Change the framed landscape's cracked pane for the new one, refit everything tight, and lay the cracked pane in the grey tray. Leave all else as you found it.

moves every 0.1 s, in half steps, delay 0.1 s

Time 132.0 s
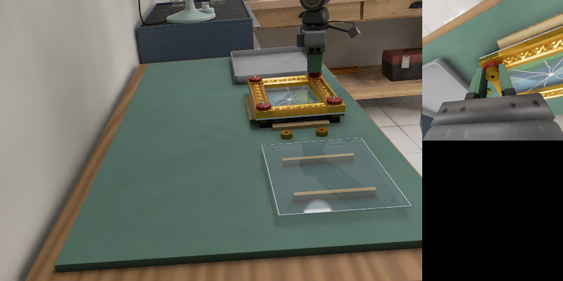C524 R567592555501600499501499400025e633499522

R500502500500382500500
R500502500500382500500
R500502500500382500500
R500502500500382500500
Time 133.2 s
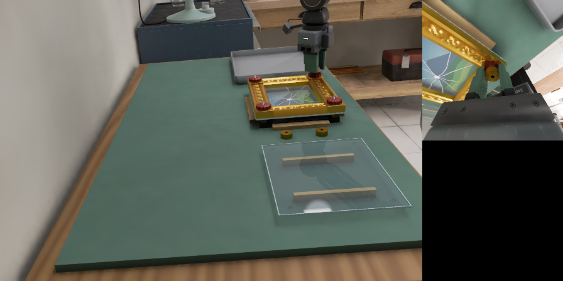C524 R567592555501600499564500577027e633499522

hold
hold
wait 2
R499500501500550500500
R499498501500598500500
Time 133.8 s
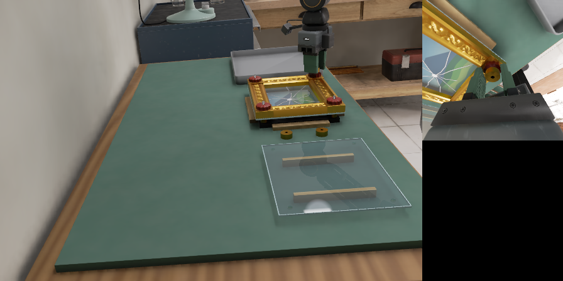C524 R567592555501600499568500573031e632499522

R500498500500614500500
R501498499500618500500
R500500500500618500500
R500500500500616500500
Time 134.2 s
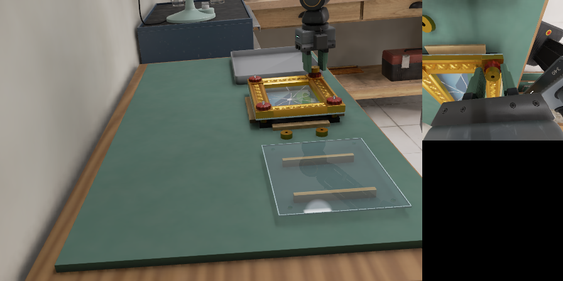C524 R567592555501600499600499495031e633499522

R500500500500618500500
R500500500500620500500
R500500500500616500500
R500500500500618500500
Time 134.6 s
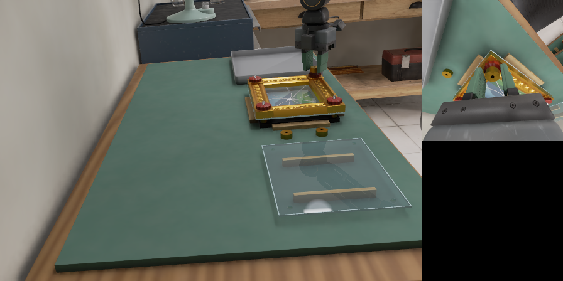C524 R567592555501600499558499419031e633499522

R500498500500618500500
R500498500500608500469
R500500500500568500500
hold
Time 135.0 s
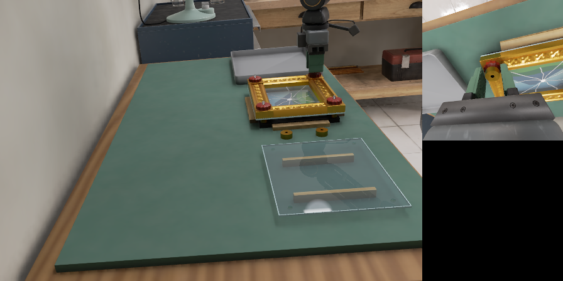C524 R567591555501600499480500402031e633499522

R500500500500504500500
R500500500500492500500
R500500500500450500500
R500500500500406500500
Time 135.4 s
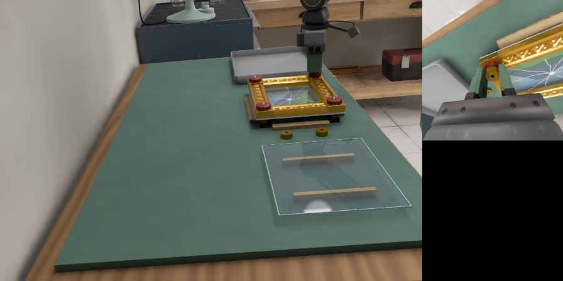C524 R567591555501600500483500401025e633499522

R500500500500388500500
R500500500500384500500
R500500500500384500500
R500500500500384500500
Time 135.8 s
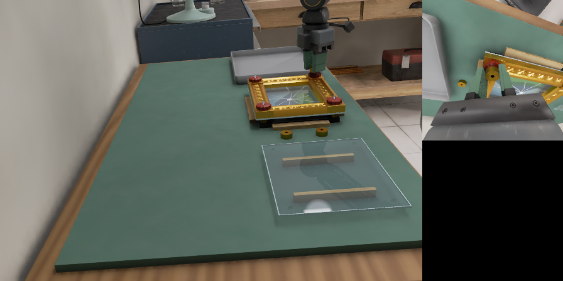C524 R567591555500600499562499422025e633499522

R500500500500384500500
R500500500500382500500
R500500500500382500500
R500500500500384500500
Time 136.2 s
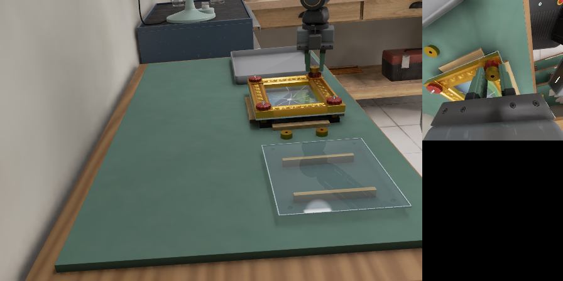C524 R567591555501600499600499499025e633499522

R500500500500384500500
R500500500500392500500
R500496500500432500500
R500492500
